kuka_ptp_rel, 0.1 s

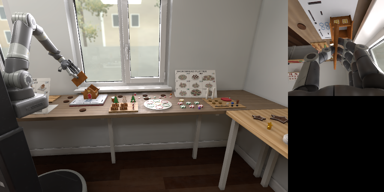R joints -24 25 3 100 -65 79 12, 606 85 251, 22 -57 -79, 96 27 7, 1, tips 0 -14 176, 30 10 178, 0 10 178, -30 10 178. Torso joints 765. Base. Camera -480 -961 505, 90 31 -32, 32 -95 -1

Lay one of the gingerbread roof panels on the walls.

PTP_REL {A1 -0.28, A2 0.14, A3 -1.39, A4 0.26, A5 -1.04, A6 -0.71, A7 7.48}
GRIP(0.1)
